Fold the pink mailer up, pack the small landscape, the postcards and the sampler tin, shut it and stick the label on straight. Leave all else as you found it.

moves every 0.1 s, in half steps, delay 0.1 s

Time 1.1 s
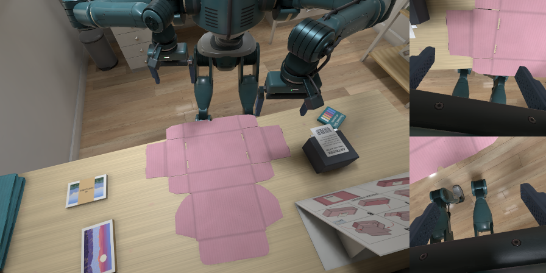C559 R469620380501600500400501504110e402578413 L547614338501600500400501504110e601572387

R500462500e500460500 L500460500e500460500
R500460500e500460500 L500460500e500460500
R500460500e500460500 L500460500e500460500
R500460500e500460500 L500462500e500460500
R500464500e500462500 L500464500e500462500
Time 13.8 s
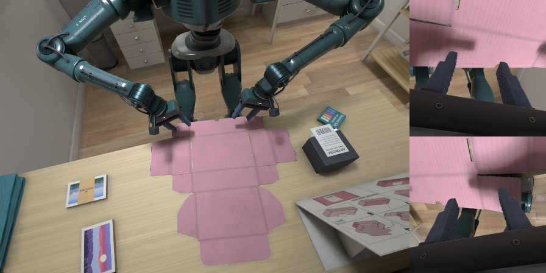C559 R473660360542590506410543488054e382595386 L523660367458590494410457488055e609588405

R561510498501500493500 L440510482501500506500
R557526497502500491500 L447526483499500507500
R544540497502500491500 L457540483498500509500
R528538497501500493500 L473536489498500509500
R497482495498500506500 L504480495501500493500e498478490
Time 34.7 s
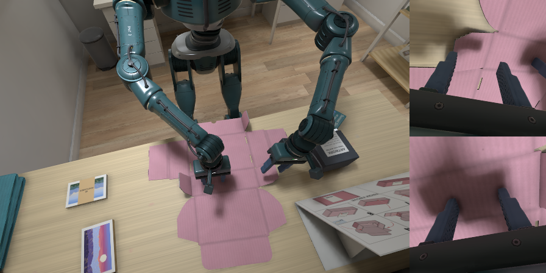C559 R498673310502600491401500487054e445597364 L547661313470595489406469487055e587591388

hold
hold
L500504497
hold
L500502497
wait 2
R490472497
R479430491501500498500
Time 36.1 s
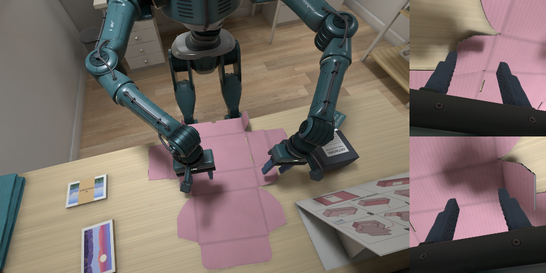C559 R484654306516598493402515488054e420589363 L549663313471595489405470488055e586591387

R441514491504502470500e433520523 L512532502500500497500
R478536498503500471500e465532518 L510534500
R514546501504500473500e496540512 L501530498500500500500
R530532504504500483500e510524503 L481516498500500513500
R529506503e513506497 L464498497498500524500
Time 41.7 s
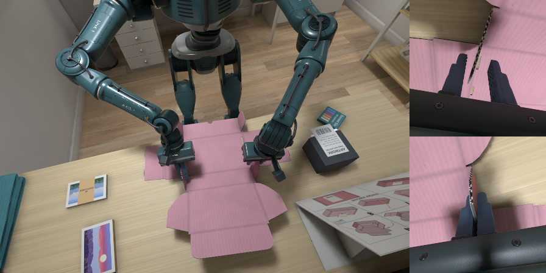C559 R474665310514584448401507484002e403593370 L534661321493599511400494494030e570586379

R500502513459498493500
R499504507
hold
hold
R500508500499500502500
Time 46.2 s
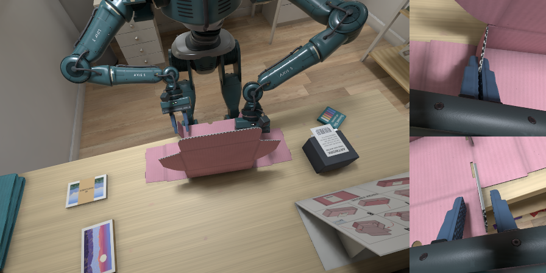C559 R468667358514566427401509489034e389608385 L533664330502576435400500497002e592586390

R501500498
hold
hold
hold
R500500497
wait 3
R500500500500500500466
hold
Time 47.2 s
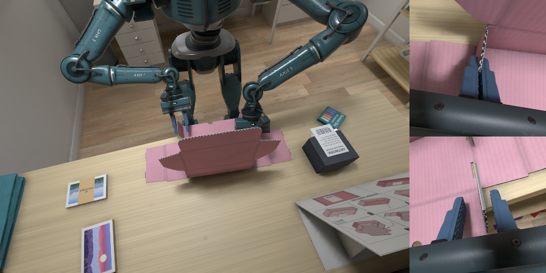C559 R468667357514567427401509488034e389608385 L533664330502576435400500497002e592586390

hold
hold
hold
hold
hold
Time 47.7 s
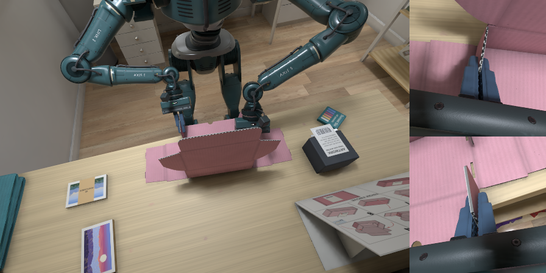C559 R468667358514567427401508488003e389608385 L533664330502576435400501497002e592586390

R503500497
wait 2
R502498491522502502500e500474484 L499512504504500501540
R503494484543502504500e499452476
R501496483552502506500e500446474 L500504500
R500498487553500507500 L501494498
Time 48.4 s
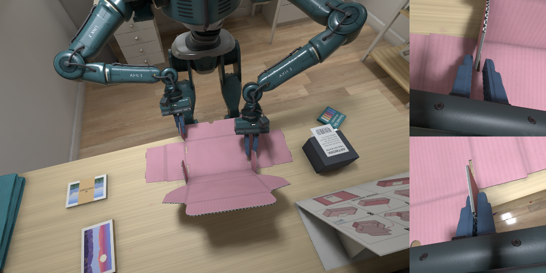C559 R468666356513580441401508490002e389602382 L533666331502577437400500497020e592587390

R498500486555500508500 L501484498
R500502484555502508500 L500478500
R500504484555502508500 L501478508503490500500
R500508484555502508500 L502482517504482501500
R498510483554502510500 L503490513503486500500
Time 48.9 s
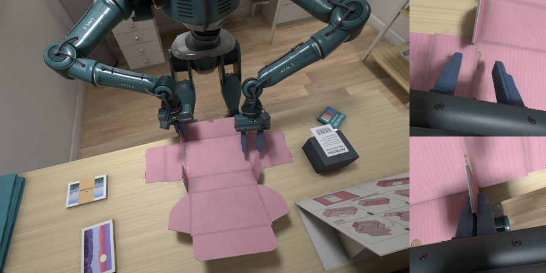C559 R469664352507599486400507493002e393592376 L533661332505578438400500492042e593584390

R498514483552502509500
R498516483552500509500 L500502500
R497520485551500510500 L498504499
R498522486549500509500 L499512502497500500500
R497524487548500510500 L499520504494500501500
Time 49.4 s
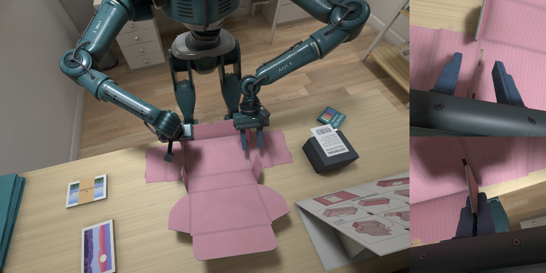C559 R470664347501592540400503496002e410595368 L533661333508578438401500488042e592585389

R496526489545500511500 L499528507496500499500e496514499
R496528492541500510500 L500532503
R495526496529500508500 L498530499
R496522502512500504500 L498528499
L500524500
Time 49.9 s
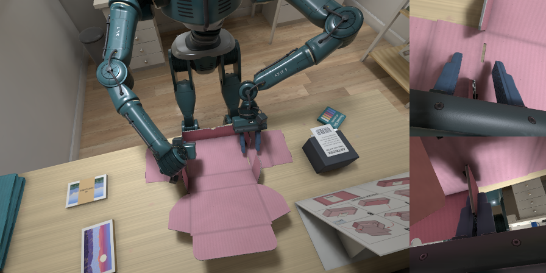C559 R470666344498573568400500497002e430601365 L533668334508577436401500488042e591590389

L500520500
L500518500
hold
L503516500
hold
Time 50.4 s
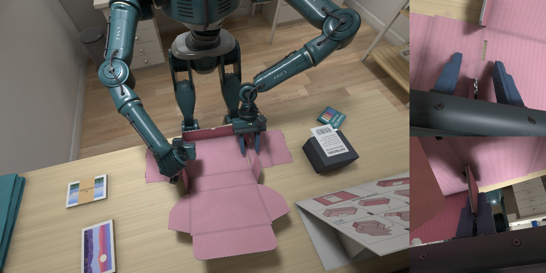C559 R470666344498574568400501497002e430601365 L533670334507577437401500488042e590590389

R500502497500500500500
hold
hold
L503514500496498499500
R500502500
R500502500500500500534
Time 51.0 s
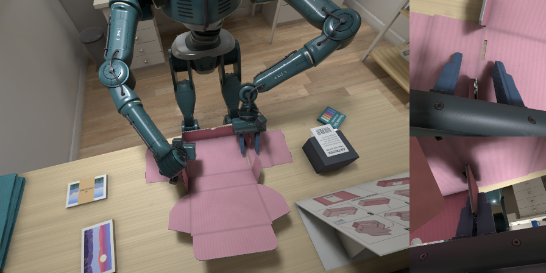C559 R470666344499573568400501497002e430601365 L533670334507577437401499488042e591590389

hold
hold
hold
hold
hold
hold
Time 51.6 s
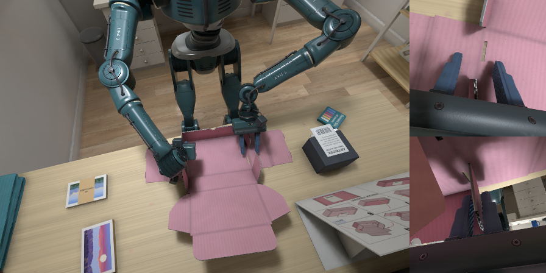C559 R470666344499573568400501497017e430601365 L533670334507577437401499488042e591590389

hold
hold
hold
R501500483490498500500
R502496453471494497500
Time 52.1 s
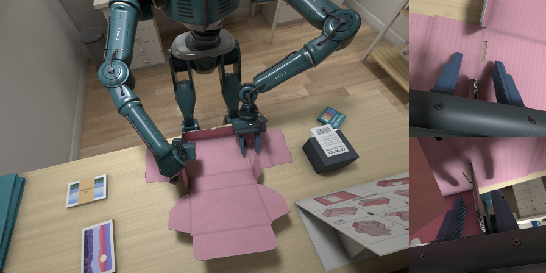C559 R470666344498574567400501497036e430601365 L533670334507577437401499488042e591590389

R504490428458494495500
R506482415455494492500
R509480412456494491500
R511480414455492489500e488468493
R509484415455492489500e483468496
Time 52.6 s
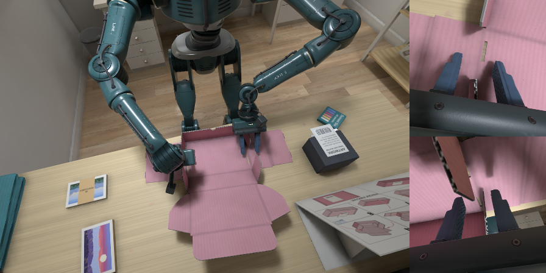C559 R472662324501593536401505490036e427594363 L533670334507577437401499488042e591591389

R509486415455492489500
R507490431462494493500
R506494464480498497500
R503500490494500498500
hold
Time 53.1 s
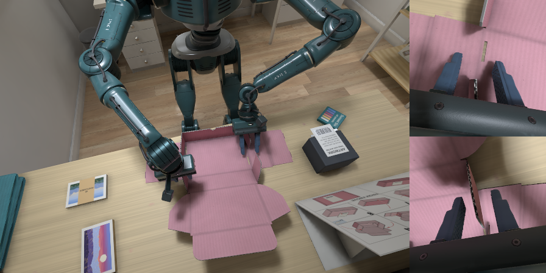C559 R474659308507600506402508484036e424589363 L533670334507577437401499488042e591590389

hold
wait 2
R500504500
R500506500
R500504500
hold
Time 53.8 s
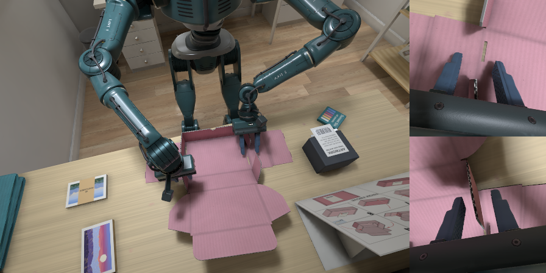C559 R474660309507600506402508484036e424590363 L533670334507577437401499488042e591590389

hold
R498500499500500500464
hold
hold
hold
R501502498
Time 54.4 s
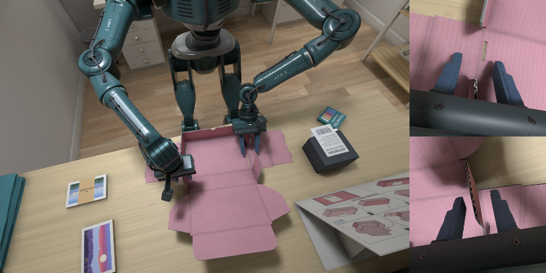C559 R474660309507600506402508484030e424590363 L533670334507577437401499488042e591590389

hold
hold
hold
hold
hold
R496502499499500502500
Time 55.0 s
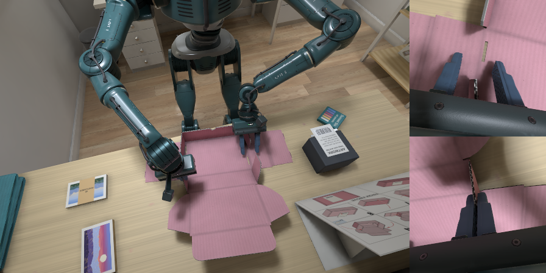C559 R474660309507600506402508483002e424590363 L533670334507577437401499488042e590591389

R496500505483500499500
R494500513466500498500
R494502521454500496500
R493504525450500495500
R493508525450500495500
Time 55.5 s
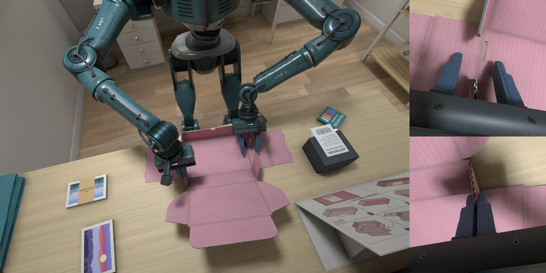C559 R474659312510598484402507482002e411588366 L533670334507577437401499488042e590591389

R494512526453500495500
R494516526453498495500
R494520526453498495500e467536528
R494524526455500495500e477540525
R496526525455500495500
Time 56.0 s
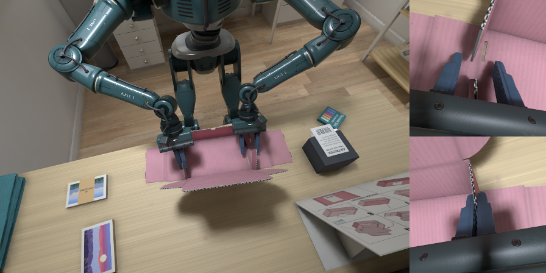C559 R473661318515577439402503479002e396593374 L533670334507577437401499488042e590590389

R497524520467500496500
hold
R499512504
hold
L502514501497500497460
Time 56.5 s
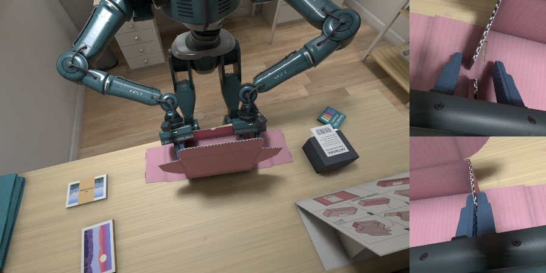C559 R472663321518558421402501479002e394601378 L533670334507577437401499488042e590591389

L502508501498500499460
R499510502509500502500 L500498500500500500462
L500494497
hold
hold
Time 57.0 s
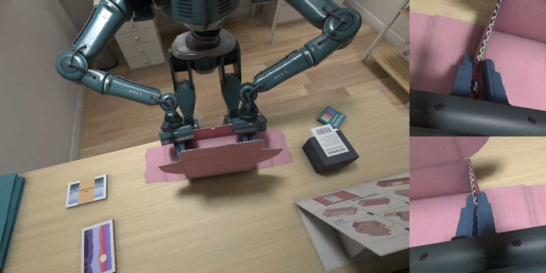C559 R472663321518560422402501479002e394601378 L533669334507578438401499488011e591590389

hold
hold
hold
R497504500502500501513
R499494502504502501500 L503504500500500500500
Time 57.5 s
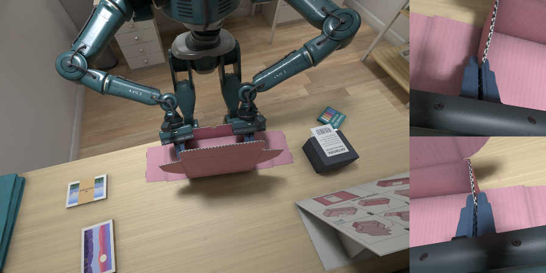C559 R472663321518560422402501478006e394601378 L532668334508578437401500488002e590590389

R497458507520510503500
R487430520537516509500
R462446547532512508500e473444501
R439478569519506505500e448464530
R428512580506504502500e435494553
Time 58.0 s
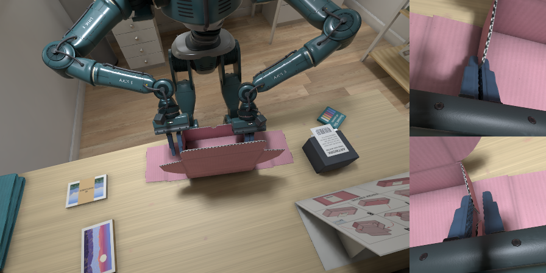C559 R467652329509575435401501486015e391592377 L533668334508578437401500488002e590590389

R431530586494502501500e437512562
R440544590488500498500e446520564 L503504500500500503500
R452552585486500499500 L503504500498500509500
R472556554481500498500 L506504499498500524500
R489552520477500497500 L510502500496500537500
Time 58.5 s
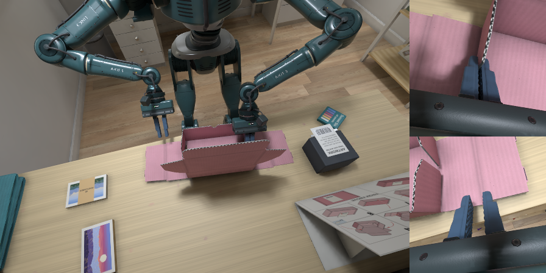C559 R451662351509570429401500487015e376594392 L533668334504578437401496488002e591590390

R501532486484500497500 L507502501497498529500
R504512463493500499500
R503502451 L498504499500500503500
R504502454 L500504500500502500500
R500504464499500502500e508494486 L497504500502502488500e484490485
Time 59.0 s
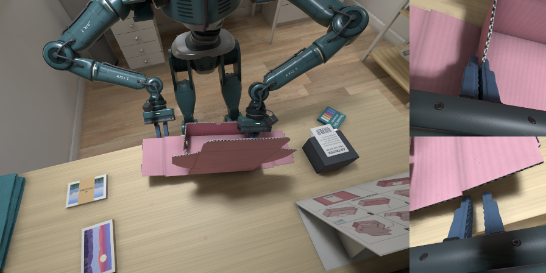C559 R451668343510562422401500488015e378600392 L534668334493576435403481488002e598592396

R496504473500500497500 L496504499503504474500
R497496485505500484500 L493504499504506470500
R499486492510500475500 L496504502505508468500
R501486496506500479500 L497504503503508477500
hold
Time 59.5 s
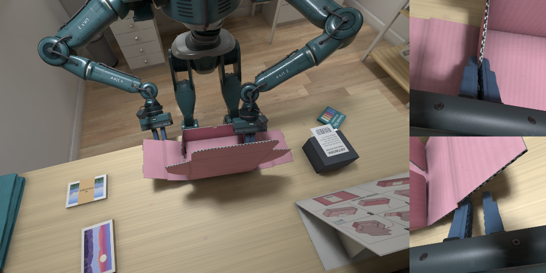C559 R450667339518564425402513488015e375596394 L532668334506578437400501491004e591590389

hold
R502484488506498492538
R505468478514494483500
R510460475516494477500
R515462478517494473500
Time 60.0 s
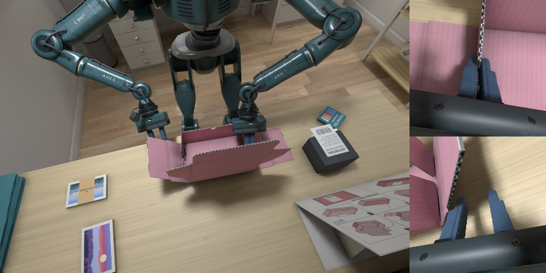C559 R451662336525566430404523487034e374593396 L533668333507577437400502491004e590590389

R524464483518494471500
R527468489518494474500
R519482495511496483500
R507494498
R502500501501500498500
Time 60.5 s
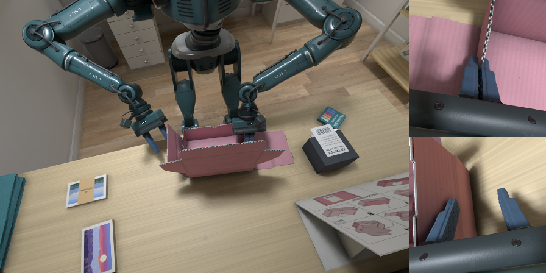C559 R456655333542568440411543487053e371587397 L533668334507577437400503492002e590589389

hold
hold
R522504479510498485500e511494480 L500504500500496500500
R542506457517496470500e527494460 L500504500500494503500
R554504446517494473500 L500504500500494503500
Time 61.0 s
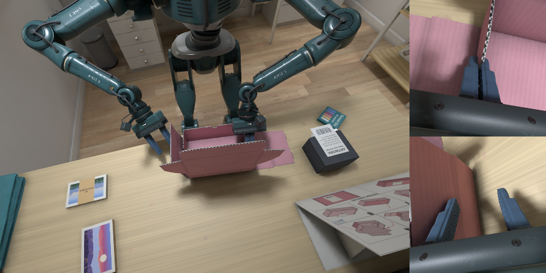C559 R461655329550567445416554489053e374586393 L533668334509577437401502489002e590590389

R554504451513494484500 L500504500500498503500
R555504460508496496500 L499504502500500503500
R553506469505496507500
R552508480502498517500
R545512492499498527500 L490504502
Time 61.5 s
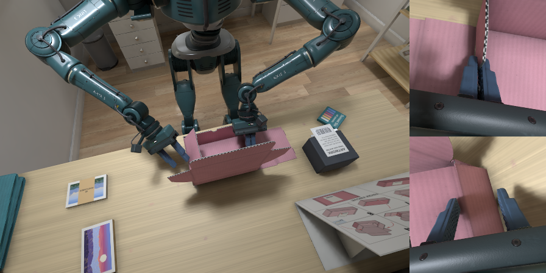C559 R472656319554569452419557490052e384584381 L534668333511577437401501484004e590590389

R536518500496498537500
R527524504495498545500e565488455
R521534506495500550500
R517546508497500552500
R512562510500498548500
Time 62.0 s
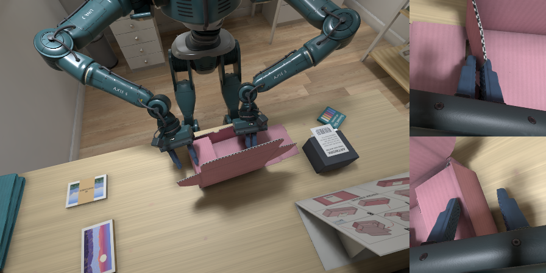C559 R478656318524580445403520488051e401579369 L535668334511577437401501484008e590591389

R511578509502498545500
R501508493503500497500e496500502 L501506496502500501500
Re476506511 L499506494
hold
hold
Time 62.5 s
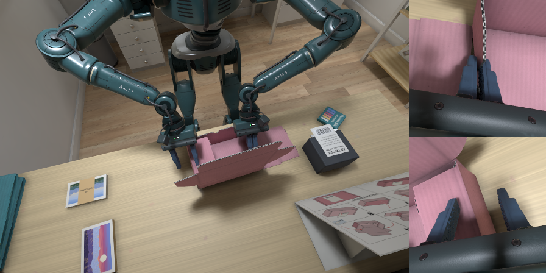C559 R478655317520580444402516488052e402578368 L536668333512578438402501482005e591590389

R503512503
hold
R503512503500500503497
R502512504501500498510 L493506499500506500500
R499512507507498482500 L490506500
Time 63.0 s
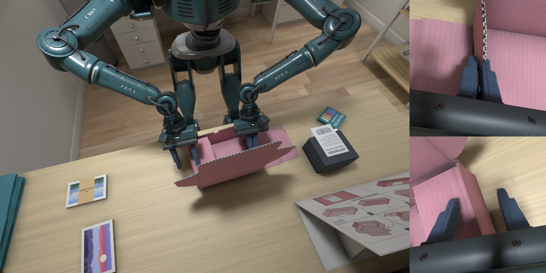C559 R478654317520580443402515488049e402578368 L536668333512578438402501482005e591590389

R497512510512496466500 L486506502500508500500
R498512512510498462500 L483508502499510502500
R499508507509498466500 L483508505499512502500
R499508504508498468500 L485510506499510502500
R499506502507500472500 L485510506499510502500
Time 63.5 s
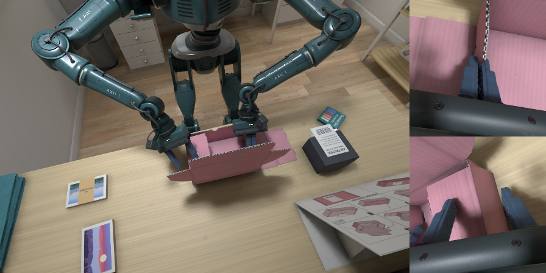C559 R478656319546574451412547489062e391583375 L534668333510578438401501486003e590590389

R497506500504500485500 L488510506
R498506499501500496500
hold
hold
R503512500498500512493e514494488 L493508505
